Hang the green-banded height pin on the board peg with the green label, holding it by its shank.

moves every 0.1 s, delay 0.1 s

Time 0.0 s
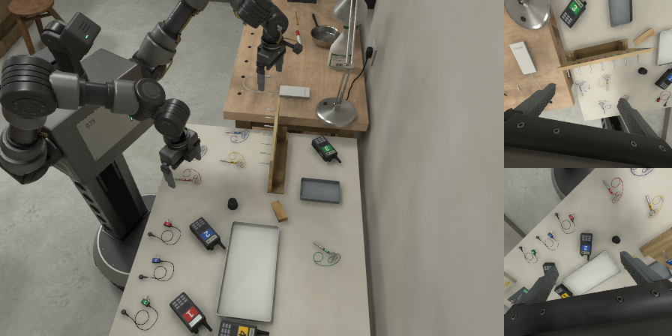C552 R449711416500600500553500585110e384620401 L514699506500600500448500415110e465630547

hold
B503500506
B510500520
B516501535
R503501501 L503502501 B518501539
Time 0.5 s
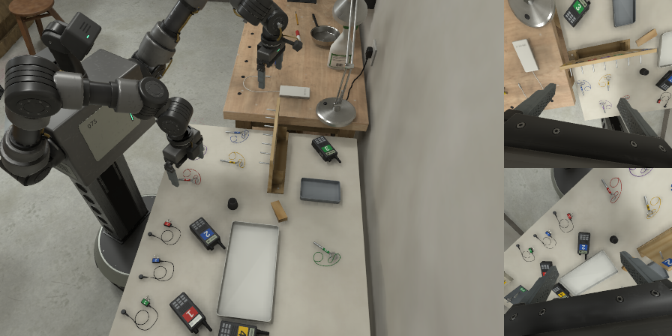C552 R455711419500600500548500588110e392620401 L514698513500600500452500412110e464630551

B514500528
B506500512
L496497498 B501500503
B500500502
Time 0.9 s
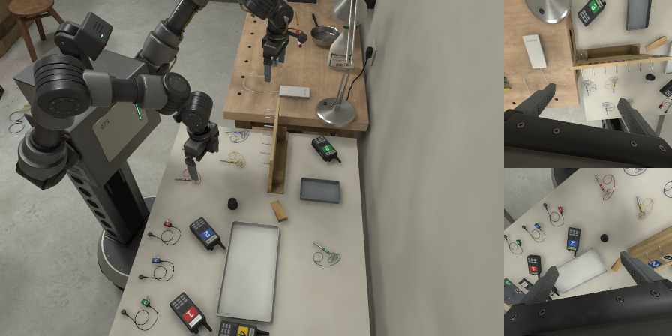C552 R462712424499600500543501590110e399620402 L517700520500600500457500410110e464630555

B502500504
R502501500 B503500506
B504500508
B504500509
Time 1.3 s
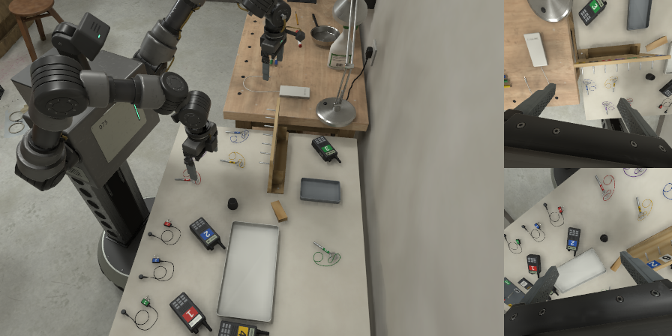C552 R464712424500600500542500591110e401620402 L517699522500600500458500409110e463630556

B504500510
R498499499 B505500511
B506500512
B507500514
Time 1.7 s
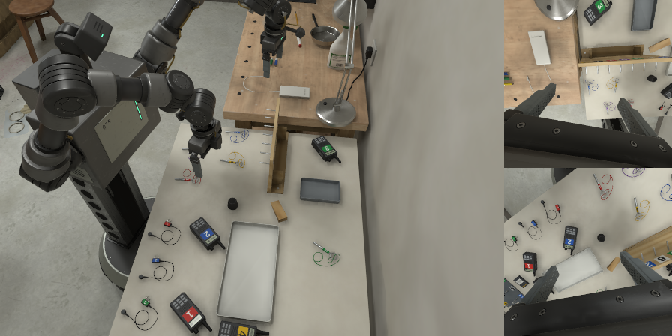C552 R467711427500600500539500592110e405620402 L517699525500600500461500408110e463630558

B507500515
B507500516
B507500516
B508500517
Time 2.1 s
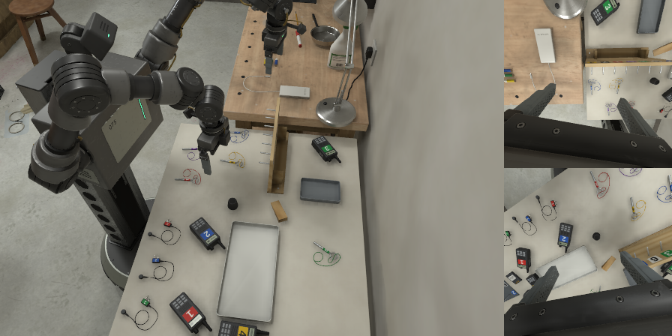C552 R472711430500600500535500594110e412620403 L517699531500600500466500406110e462630562

B509500518
B509500518
B508500518
B508500518
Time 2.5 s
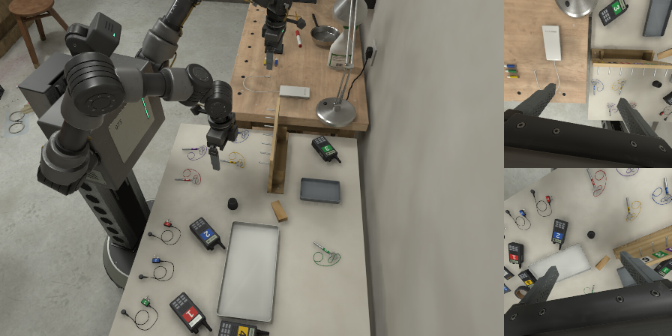C552 R478711435500600500530500596110e419620404 L518699538500600500471500404110e460630565

B509500518
B509500518
B508500518
B508500517
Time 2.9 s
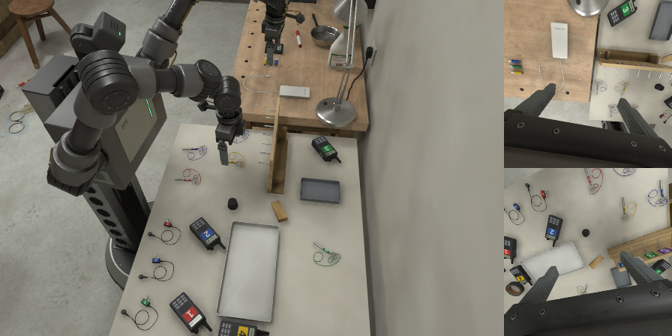C552 R483711439500600500524500597110e426620406 L518699545500600500476500403110e459630569

B508500516
B507500516
B507500516
B507500514
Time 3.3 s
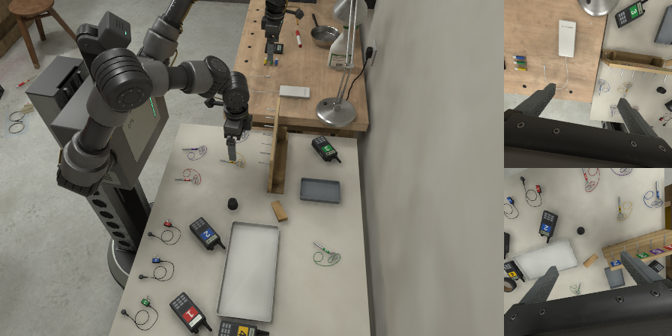C552 R488711444500600500520500598110e432620408 L517699551500600500480500402110e457630572

B506500513
B505500511
B505500510
B505500509
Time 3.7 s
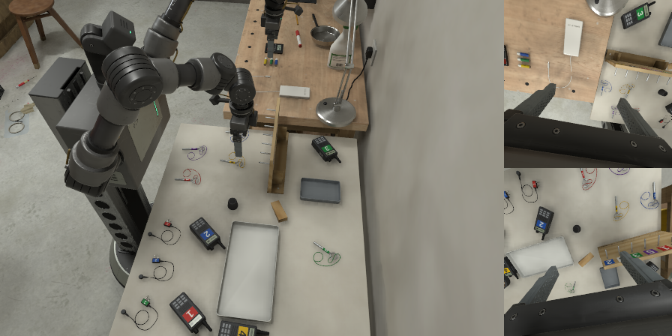C552 R491711447500600500516500599110e437620409 L517699555500600500484500401110e456630574

B504500508
B503500506
B502500505
hold
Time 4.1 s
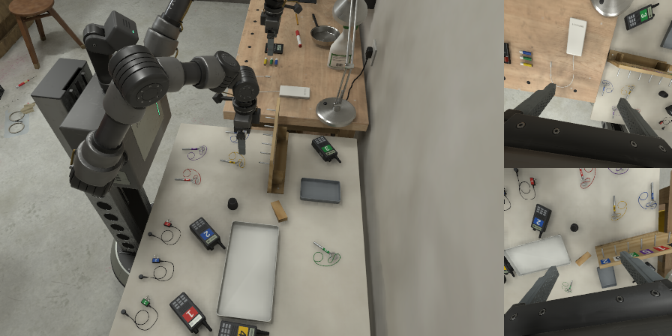C552 R493711450500600500514500599110e439620410 L516699558500600500486500401110e455630576

hold
hold
hold
hold
hold
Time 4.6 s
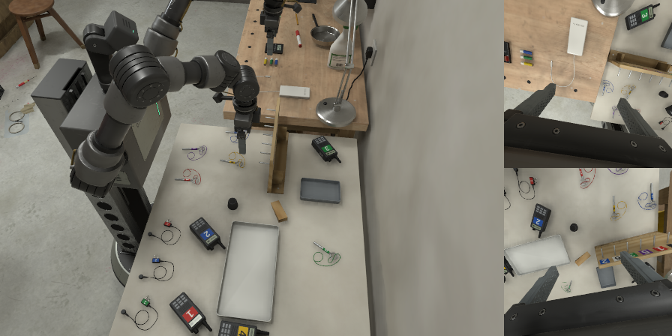C552 R493711450500600500514500599110e439620410 L516699558500600500486500401110e455630576

hold
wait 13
B500500505
B500500516
B500500530
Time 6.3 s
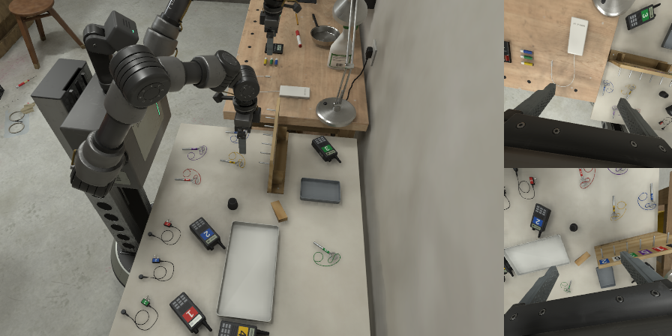C552 R493711451500600500513500599110e441620411 L515699560500600500488500401110e453630577

L499500502 B500500544
R499500503 L498500503 B500500556
B500500565
L499500502 B500500571
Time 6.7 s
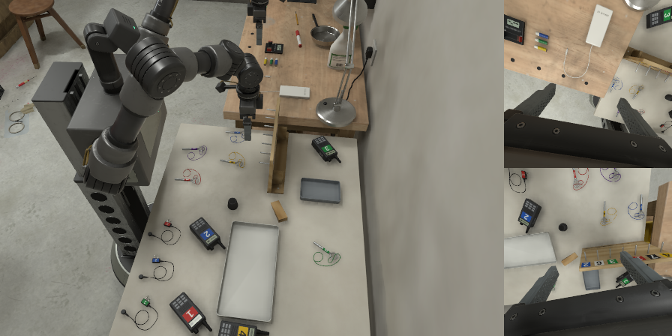C552 R495711469500600500497500600110e449620421 L499699580500600500503500400110e436630587

R500499500 B500500576
B500500576
B500500574
B500500568
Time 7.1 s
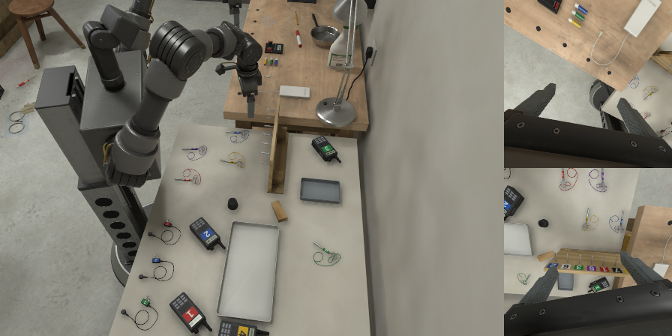C552 R493711495500600500475500597110e459620438 L472699604500600500525500403110e409630597

B500500560
L500499498 B500500549
L501499498 B500500536
R501500498 B500500521
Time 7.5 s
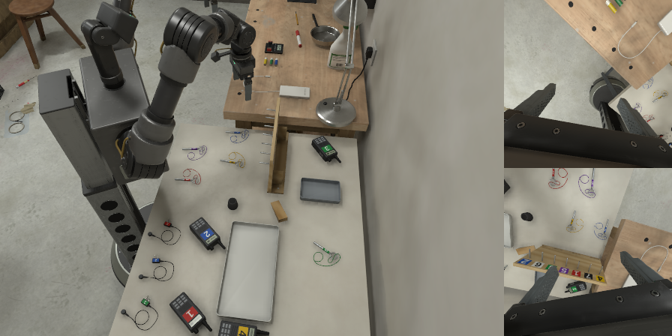C552 R488711511500600499461500592110e463620450 L451699616500600500539500408110e390630599

L502500498
L503500498
R501500498
hold
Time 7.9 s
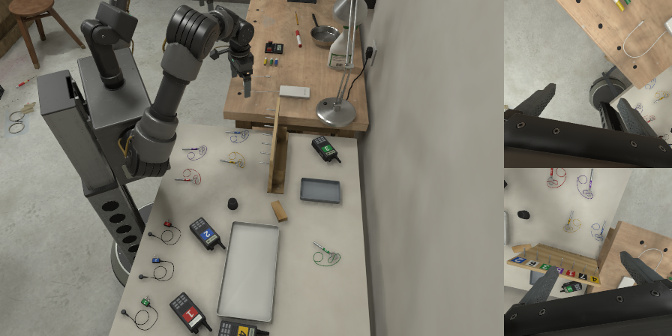C552 R488711512500600500460500591110e463620451 L450699616500600500540500409110e389630599

hold
hold
hold
hold
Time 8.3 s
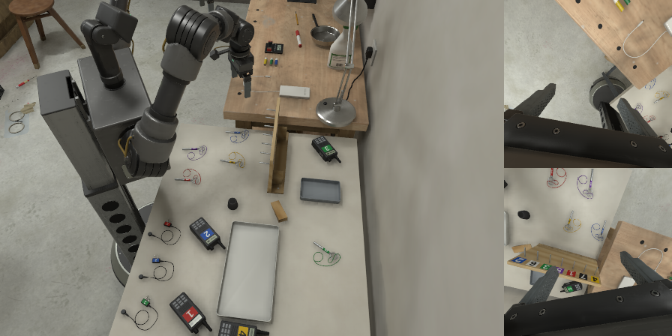C552 R488711512500600500460500592110e463620450 L450699616500600500540500409110e389630599

R504501492500507500500
R509501485500515500494
R514502476501523500500e521504477
R518503469501529500488e532508469
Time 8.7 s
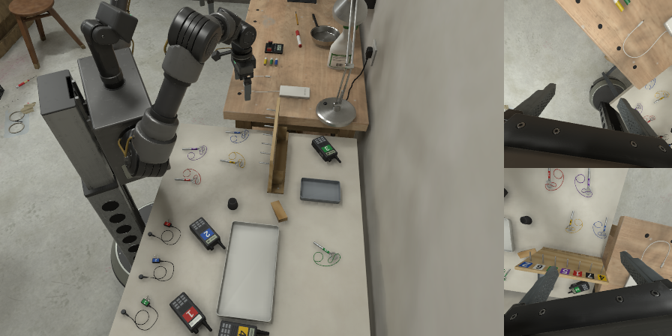C552 R491712507500600500477500597108e467620445 L450699617500600500540500409110e389630599

R523506461500536500500e539513462
R527508455500541500494e536515460
R528510452499543500500e534518458
R528511453499543500495
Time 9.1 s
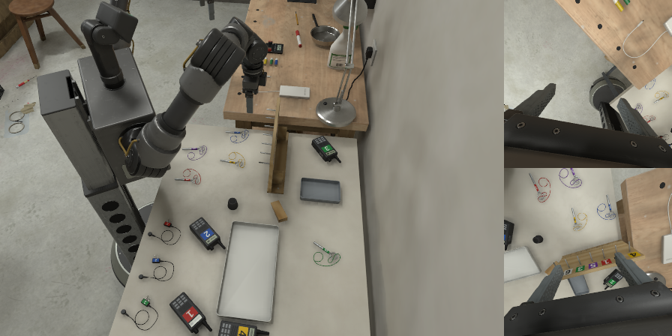C552 R501715490500600500532500595092e482626429 L450699616500600500540500409110e389630599

R527512453499543500500
R527514453499541499494e521520461
R527515453499540499500
R527516453499541499495
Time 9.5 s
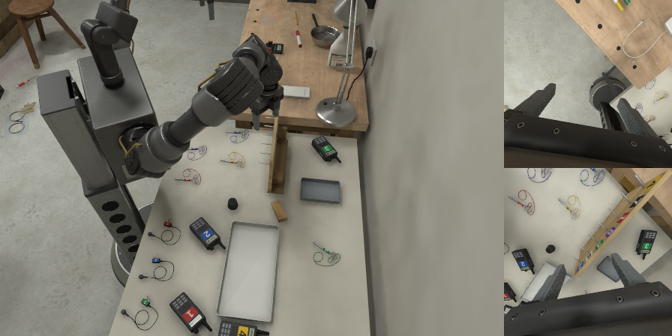C552 R512720470500600500580500560081e491634412 L450699616500600500540500409110e389630599

R527517454498541499500
R526518455498540500495
R526519455498540500500
R526520455497540500494
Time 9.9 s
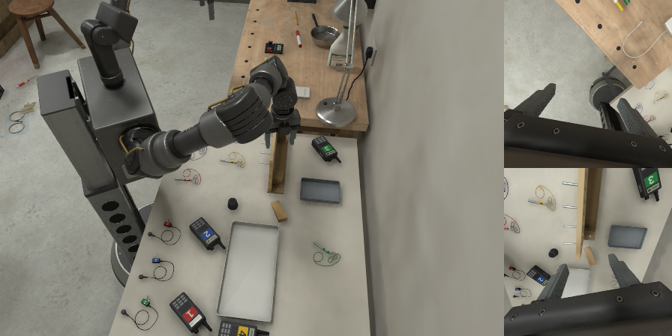C552 R524728451500600497600501505071e496642399 L450699616500600500540500409110e389630599

R526521455497540500500e507518479
R525522456497540500495e506518480
R524524456497541501500e507520481
R524525457497541501494
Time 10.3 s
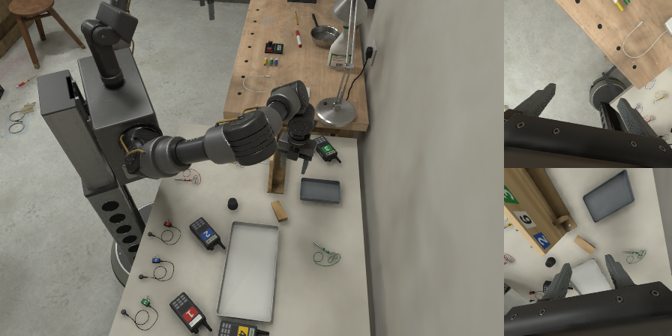C552 R534737433496600494586501449060e499650391 L450699616500600500540500409110e389630599

R524526458497541502500
R523527458497542503494
R523528460498543503500
R522530461498543503494
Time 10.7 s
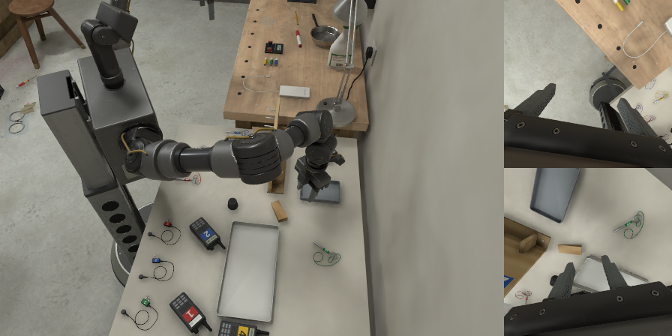C552 R544748416488599496541501409048e503661385 L450699616500600500540500409110e389630599

R521531463498543504500
R520531465499543505495
R519530469500542505500
R517530472501539504497
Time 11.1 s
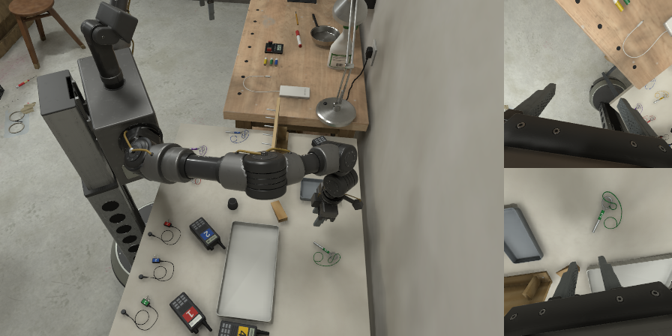C552 R552761401480598504480500402037e508674384 L450699616500600500540500409110e389630599

R514526477501534503500
R511522482501528503500
R509516488501521502500
R506512492501515501500
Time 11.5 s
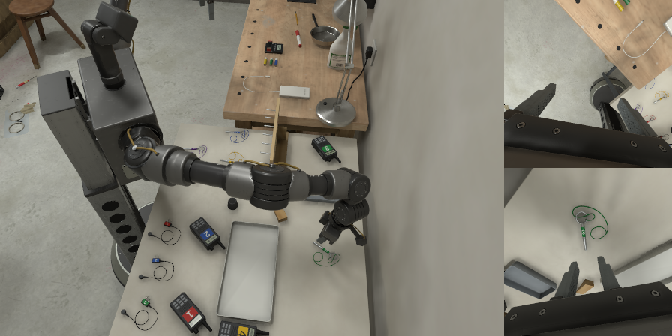C552 R557770393479597514442500418034e511685385 L450699616500600500540500409110e389630599

R503506496501508500500
R501502498500503500497
R500500500500500500497
R500499501500500500497
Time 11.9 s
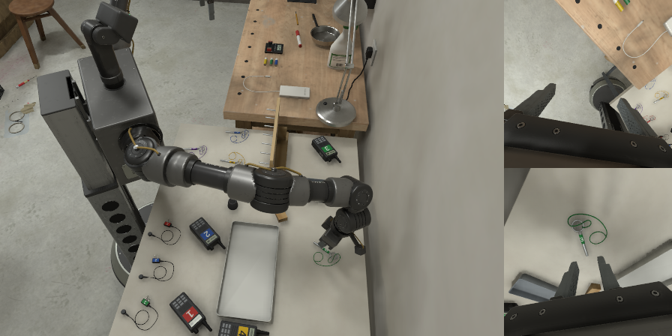C552 R558772392480597516436500423031e511687385 L450699616500600500540500409110e389630599

hold
hold
hold
R498507503500499500496
R496514506500499500491
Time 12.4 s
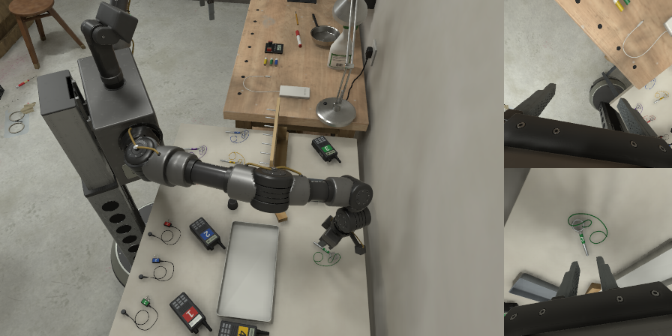C552 R558772393480597517436500423027e511687384 L450699616500600500540500409110e389630599

R495520507
R496523506
R497524505
R498523503
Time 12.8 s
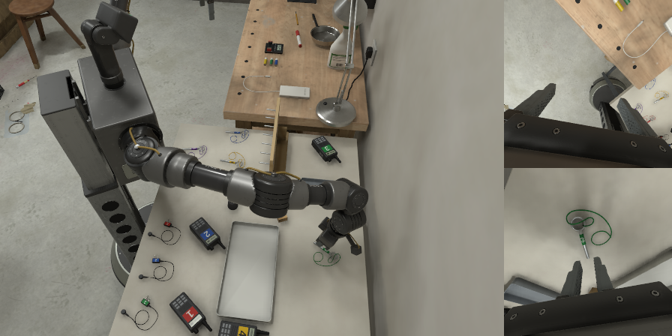C552 R556781395480597516437500422022e511692383 L450699616500600500540500409110e389630599

R499519502500499500500
R499515500
R500510500
R500506500
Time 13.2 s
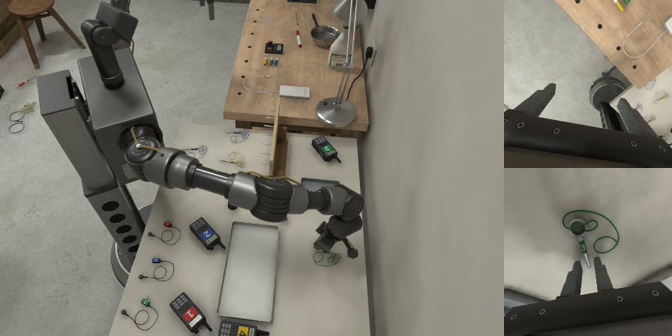C552 R556788396479597516438500422022e511696383 L450699616500600500540500409110e389630599

hold
hold
hold
R500500500500500500478
hold
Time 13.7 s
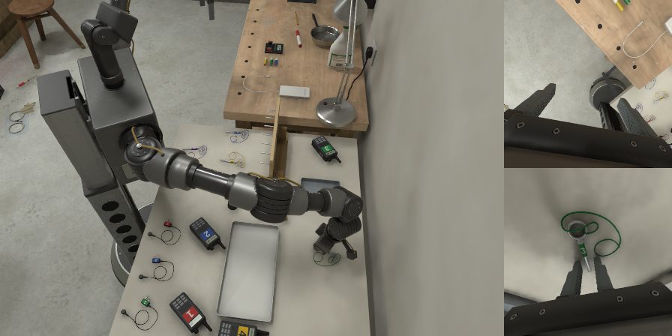C552 R556789396480597516438500422022e511697383 L450699616500600500540500409110e389630599

hold
hold
hold
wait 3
R500493500500501500500
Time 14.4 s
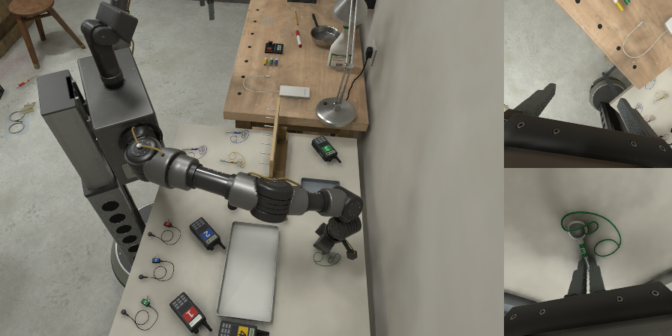C552 R556789396480597516438500422007e511697384 L450699616500600500540500409110e389630599

R500484500
R501474500499500498500
R501466499497498496500
R501455499494495493500
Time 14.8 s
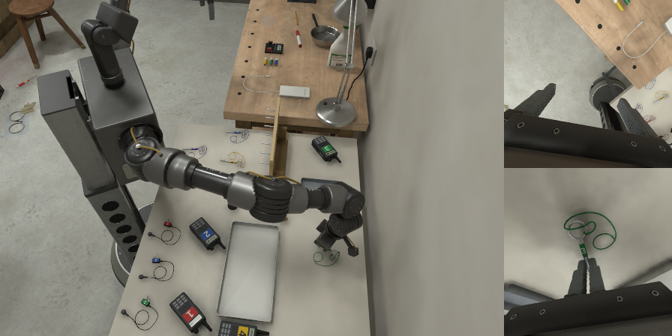C552 R556780396482597514438500422007e509691380 L450699616500600500540500409110e389630599

R502448498492493489500
R503444497490491486500
R503443497489490484500
R504443497488489482500
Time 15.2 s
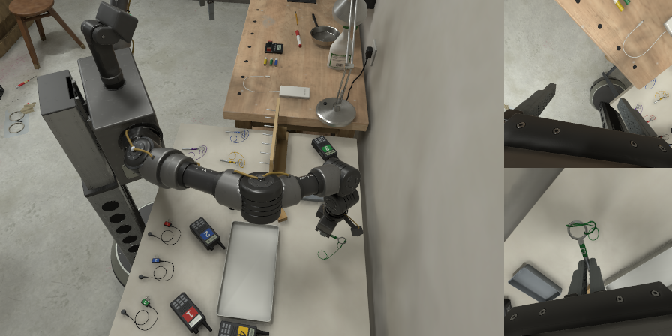C552 R557757395501600500448501415007e502677372 L450699616500600500540500409110e389630599

R505445498489489480500
R506448498490489480500e479475484
R505453498491490482500e479474488
R504462499493492485500e483480491
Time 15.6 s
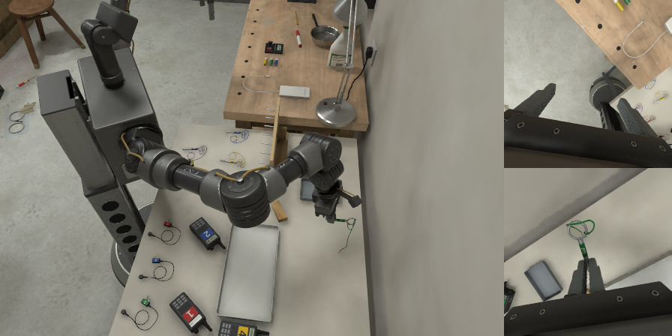C552 R559736394529595488462500408007e493666365 L450699616500600500540500409110e389630599

R503472500495494488500e487489491
R502485500
R501495499499499498500
hold
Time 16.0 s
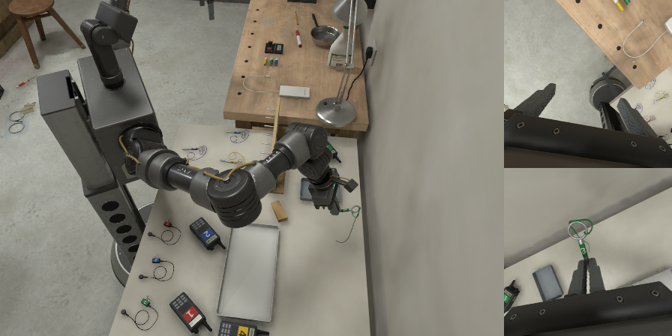C552 R560728394540591486467500406007e490663362 L450699616500600500540500409110e389630599

hold
hold
hold
hold
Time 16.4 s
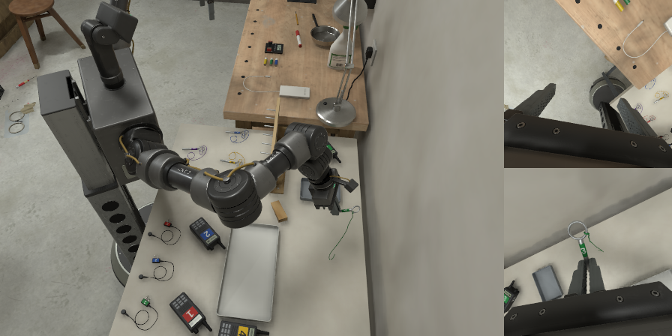C552 R560728393540591486467500406007e490663362 L450699616500600500540500409110e389630599

hold
hold
hold
hold
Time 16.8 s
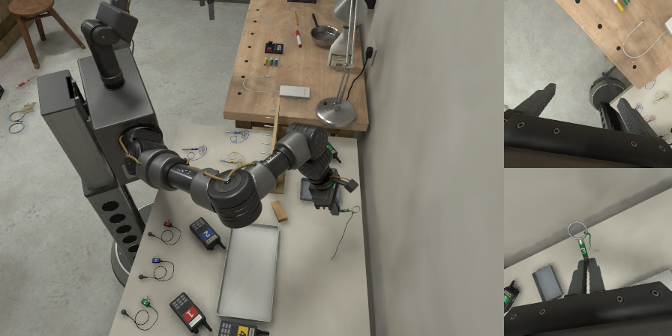C552 R560729393540591486467500406007e490663362 L450699616500600500540500409110e389630599

hold
hold
hold
hold
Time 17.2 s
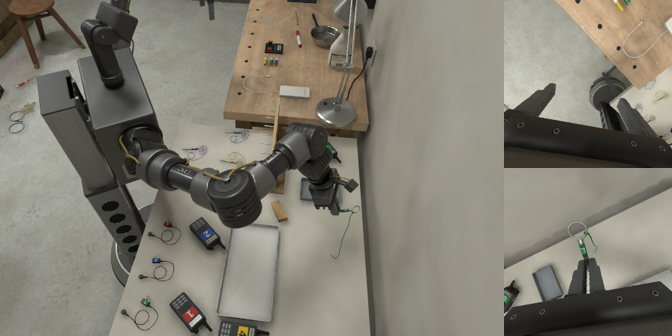C552 R560729393540591486467500406007e490663362 L450699616500600500540500409110e389630599

hold
hold
hold
hold
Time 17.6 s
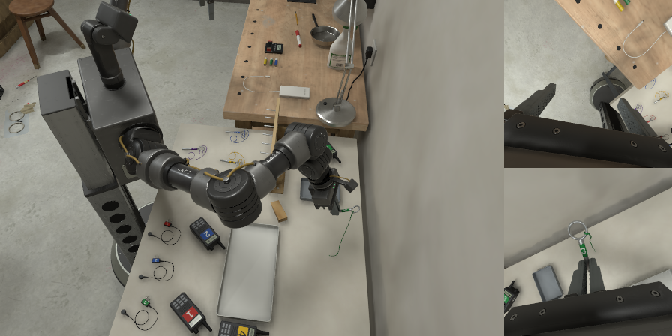C552 R560729393540591486467500406007e490663362 L450699616500600500540500409110e389630599

hold
hold
hold
hold
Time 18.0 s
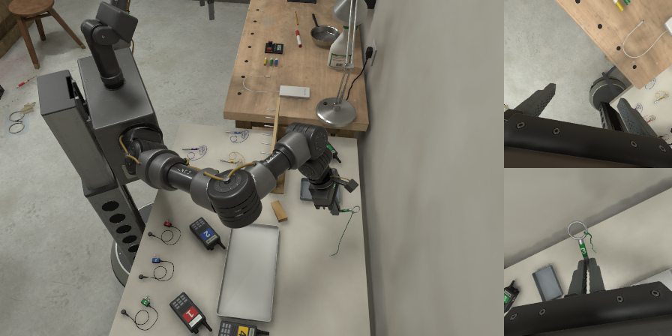C552 R560729393540591486467500406007e490663362 L450699616500600500540500409110e389630599

hold
hold
hold
hold
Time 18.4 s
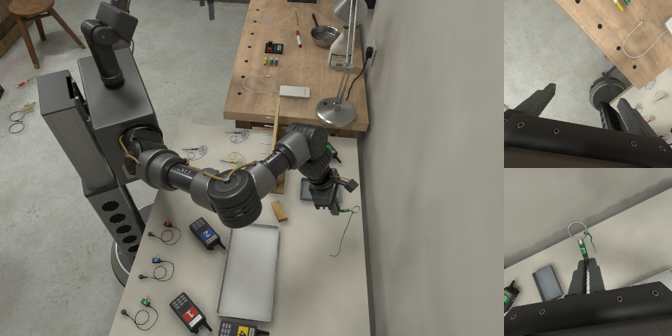C552 R560729393540591486467500406007e490663362 L450699616500600500540500409110e389630599

hold
hold
hold
hold
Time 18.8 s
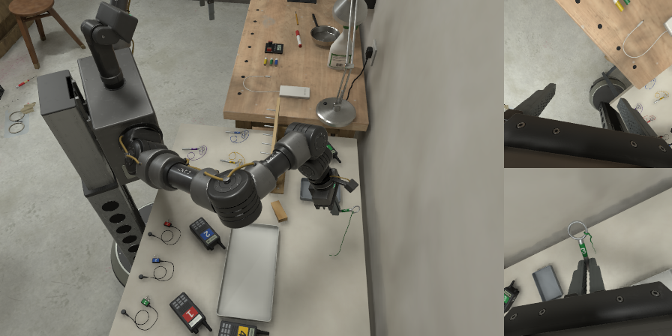C552 R560729393540591486467500406007e490663362 L450699616500600500540500409110e389630599

hold
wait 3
B496500500
B487500500
B475500500
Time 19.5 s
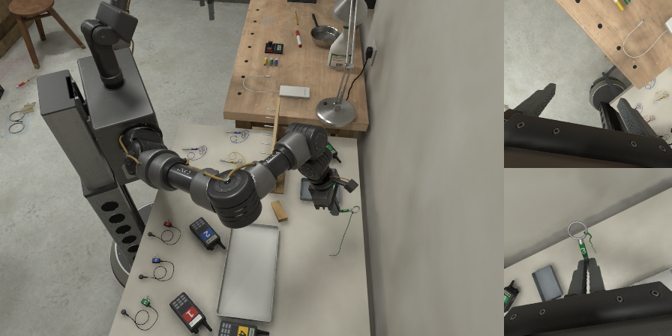C552 R559729393539591486467500406007e488663361 L449700616500600500540500409110e387630598

B464500500
B455500500
B446500500
B440500500
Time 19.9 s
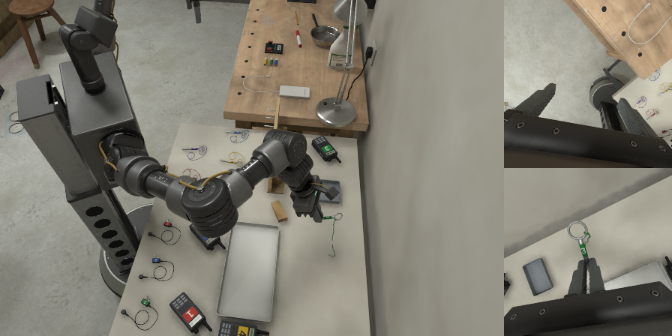C552 R542729385540591486467500406007e471663354 L432699608500600500540500409110e370630591

B435500500
B432500501
B432500501
R499499500 B433500500
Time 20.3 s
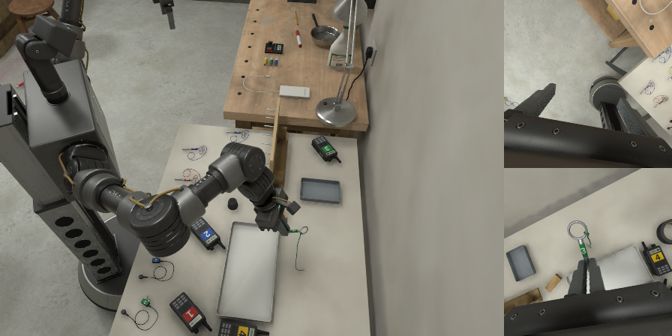C552 R516728374540591486467500406007e445663343 L405699597500600500541500409110e344630580

B436500500
B442500500
B449500500
B458500500
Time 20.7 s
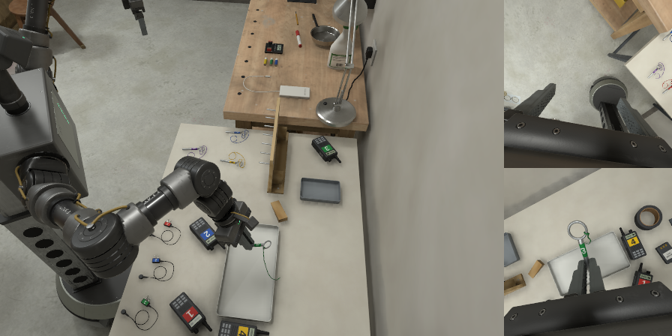C552 R492728364540591486467500406007e422663333 L382699586500600500540500409110e321630570

B468500500
B478500500
B490500500
hold
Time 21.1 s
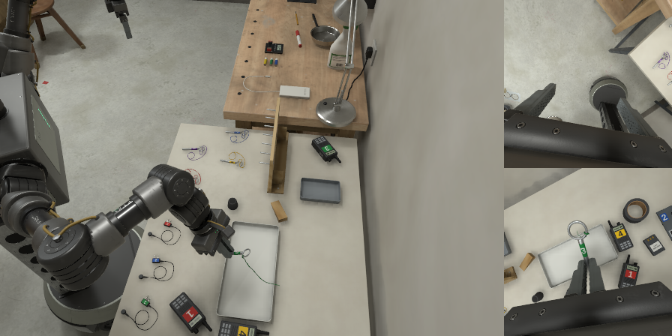C552 R483728360540591486467500406007e413663329 L373699582500600500541500409110e312630566

hold
hold
hold
hold
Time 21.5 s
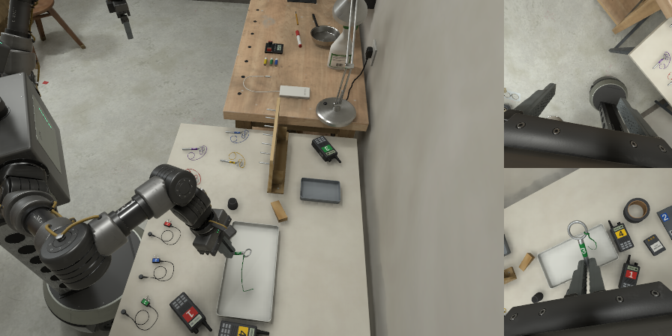C552 R484729360540591486467500406007e413663329 L374699583500600500541500409110e312630566

hold
hold
hold
hold
